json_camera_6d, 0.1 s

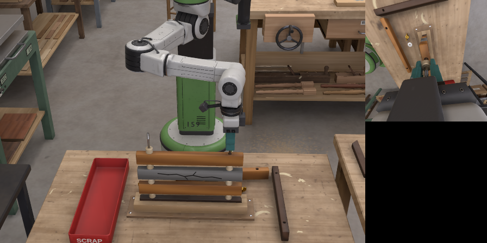R 156 74 1657, 3 85 52, -6 52 -85, 23. Base. Camera 1967, -2 -85 -53
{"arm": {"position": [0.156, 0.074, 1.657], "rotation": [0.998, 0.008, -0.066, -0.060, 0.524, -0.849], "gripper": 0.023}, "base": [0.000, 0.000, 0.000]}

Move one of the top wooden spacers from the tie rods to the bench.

{"arm": {"position": [0.155, 0.032, 1.633], "rotation": [0.998, 0.008, -0.064, -0.059, 0.526, -0.849], "gripper": 0.000}, "base": [0.000, 0.000, 0.000]}
